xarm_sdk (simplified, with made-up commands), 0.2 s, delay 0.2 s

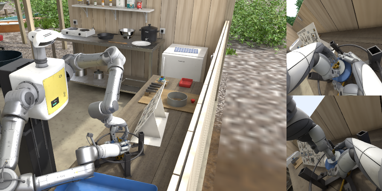R 524 -117 121, -10 91 -39, 99 11 0, 85, tips 12 12 135, 25 112 135, 8 116 135, -11 113 131. L 538 -111 147, 0 0 -100, -67 -75 0, 34, tips 14 -26 134, 26 -76 136, 7 -76 135, -11 -43 71. Base. Camera 875 -1102 933, -19 87 -45, 97 23 3
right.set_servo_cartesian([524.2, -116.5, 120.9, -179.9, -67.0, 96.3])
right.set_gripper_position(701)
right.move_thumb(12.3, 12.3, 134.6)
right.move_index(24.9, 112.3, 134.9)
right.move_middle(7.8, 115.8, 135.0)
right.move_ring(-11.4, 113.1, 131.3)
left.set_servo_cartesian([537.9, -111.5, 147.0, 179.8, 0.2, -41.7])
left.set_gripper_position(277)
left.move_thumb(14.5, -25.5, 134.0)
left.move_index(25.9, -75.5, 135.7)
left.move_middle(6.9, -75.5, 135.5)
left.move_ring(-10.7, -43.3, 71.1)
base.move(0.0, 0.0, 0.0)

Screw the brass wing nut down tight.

right.set_servo_cartesian([524.7, -117.1, 121.3, -179.6, -66.9, 96.0])
right.set_gripper_position(578)
right.move_thumb(17.3, 42.5, 129.7)
right.move_index(24.9, 112.2, 134.9)
right.move_middle(7.6, 90.5, 136.0)
right.move_ring(-11.4, 113.1, 131.4)
left.set_servo_cartesian([533.1, -97.5, 146.5, 179.9, 0.3, -28.0])
left.set_gripper_position(279)
left.move_thumb(14.2, -24.9, 134.1)
left.move_index(25.9, -75.6, 135.6)
left.move_middle(6.9, -75.6, 135.4)
left.move_ring(-11.2, -43.6, 70.4)
base.move(0.0, 0.1, 0.0)
